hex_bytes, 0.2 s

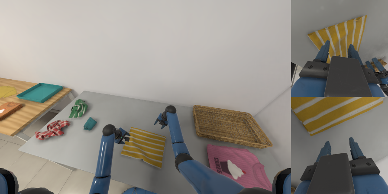R 117 753 467, -29 95 5, -85 -29 44, 58. L -153 748 345, 29 93 22, 54 -34 77, 58. Base. Head 0 42. Camera 1650, 0 67 74, 100 0 0

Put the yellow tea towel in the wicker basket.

84E85183386A8197C262D74D7C380F86D7F69BF636800800800800800
